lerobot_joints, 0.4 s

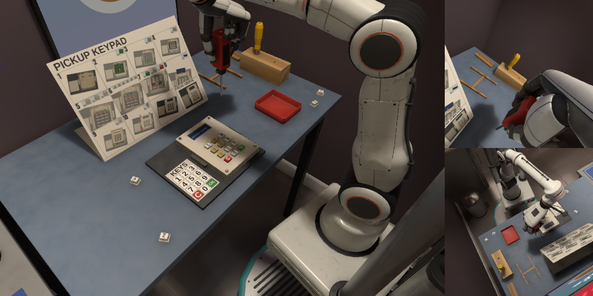R joints -19 9 81 -76 117 58, 586 38 1095, 1 -1 -100, 19 -98 1, 36, tips 21 38 176, 34 96 178, 8 94 178, -14 61 79, -31 60 72. Torso joints 380. Base. Camera -52 531 1542, 54 -43 -73, -61 -79 1
{"j1.pos": -19.2, "j2.pos": 8.9, "j3.pos": 80.7, "j4.pos": -76.3, "j5.pos": 116.6, "j6.pos": 57.8, "grip.pos": 26, "thumb_x.pos": 21.5, "thumb_y.pos": 37.7, "thumb_z.pos": 176.1, "index_x.pos": 34.3, "index_y.pos": 95.7, "index_z.pos": 177.9, "middle_x.pos": 8.4, "middle_y.pos": 93.6, "middle_z.pos": 177.6, "ring_x.pos": -14.0, "ring_y.pos": 61.3, "ring_z.pos": 79.4, "little_x.pos": -31.3, "little_y.pos": 60.0, "little_z.pos": 72.4, "t1.pos": 380.0, "forward.pos": 0.0, "left.pos": 0.0, "turn_left.pos": 0.0}

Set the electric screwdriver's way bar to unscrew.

{"j1.pos": -26.8, "j2.pos": 11.6, "j3.pos": 79.9, "j4.pos": -77.3, "j5.pos": 121.3, "j6.pos": 62.2, "grip.pos": 15, "thumb_x.pos": 25.6, "thumb_y.pos": 74.4, "thumb_z.pos": 164.0, "index_x.pos": 31.6, "index_y.pos": 75.9, "index_z.pos": 172.0, "middle_x.pos": 7.7, "middle_y.pos": 76.3, "middle_z.pos": 170.5, "ring_x.pos": -14.2, "ring_y.pos": 61.7, "ring_z.pos": 79.1, "little_x.pos": -30.7, "little_y.pos": 59.9, "little_z.pos": 72.4, "t1.pos": 380.1, "forward.pos": -0.2, "left.pos": -0.1, "turn_left.pos": 0.0}
